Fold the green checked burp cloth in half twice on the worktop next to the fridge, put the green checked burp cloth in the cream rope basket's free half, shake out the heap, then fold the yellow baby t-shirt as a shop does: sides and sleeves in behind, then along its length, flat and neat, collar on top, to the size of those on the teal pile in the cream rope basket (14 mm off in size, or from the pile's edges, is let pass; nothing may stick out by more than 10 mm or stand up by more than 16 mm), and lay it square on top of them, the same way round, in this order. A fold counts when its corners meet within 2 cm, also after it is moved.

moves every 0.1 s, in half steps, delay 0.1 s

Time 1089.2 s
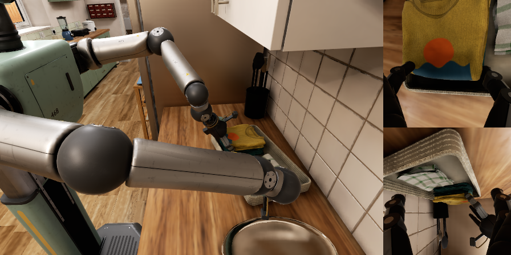C533 R549626362508571570401500512127t500425645i523602629m500574647r477603629e464544303 L535628427550578537519532407097t500559645i523399631m500444647r477404635e468534454

L498498498
L499496494
L501496490
L503498488
L501498488
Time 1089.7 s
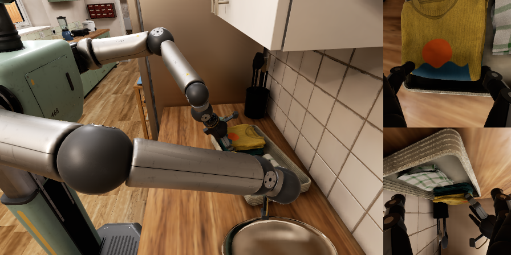C533 R549626362508571570401500512127t500425645i523602629m500574647r477603629e464544303 L536628426550578537519532407097t500559645i523399631m500444647r477404635e468534453

L503498490
L510498497500502498500
L519500504
L523500508
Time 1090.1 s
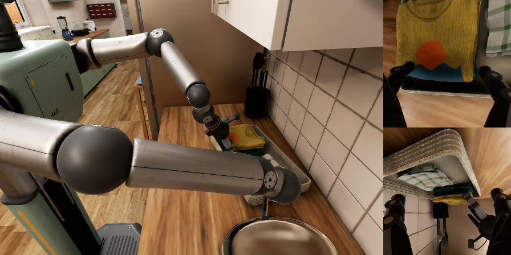C533 R549626362508571570401500512127t500425645i523602629m500574647r477603629e464544303 L537628423550578537519532407097t500559645i523399631m500444647r477404635e468535451

L523500508500500498500
L523500508
L521498506
L521498506502502498500
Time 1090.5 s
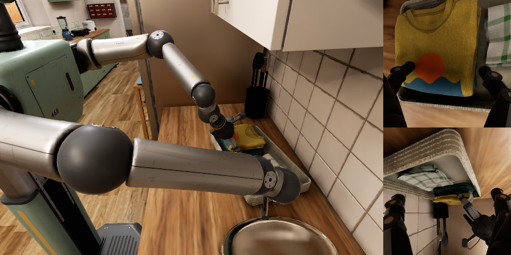C533 R549627362508571570401500512127t500425645i523602629m500574647r477603629e464544303 L543628425551578537519532407097t500559645i523399631m500444647r477404635e468536449

L523498508
L523500506
L523500506500500498500
L521500506
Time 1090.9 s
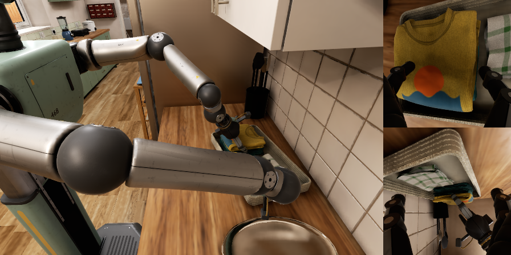C533 R549626362508571570401500512127t500425645i523602629m500574647r477603629e464544303 L548629426552577537518532407097t500559645i523399631m500444647r477404635e469538448

L519498508500500498500
L511498507
L501498508
L495500509
